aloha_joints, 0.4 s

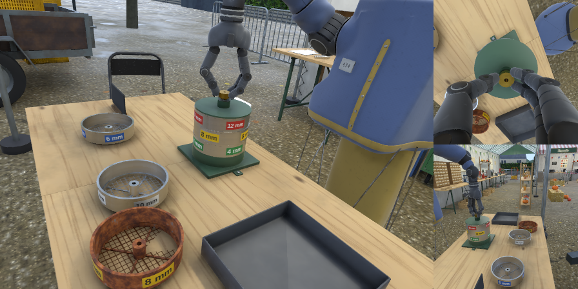R joints 133 22 -119 115 -64 32 26, 656 -40 217, -1 0 -100, -90 44 1, 21, tips 0 -24 176, 15 18 177, -15 22 177. Torso joints 510. Camera 1049 622 445, -45 -76 -46, -88 46 9
[2.324, 0.386, -2.076, 2.000, -1.111, 0.558, 0.453, 0.14, 0.000, -0.024, 0.176, 0.015, 0.018, 0.177, -0.015, 0.022, 0.177, 0.510]

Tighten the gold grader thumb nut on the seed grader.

[2.274, 0.404, -2.006, 1.992, -1.179, 0.538, 1.226, 0.04, 0.000, 0.005, 0.162, 0.015, -0.002, 0.168, -0.015, 0.000, 0.169, 0.509]
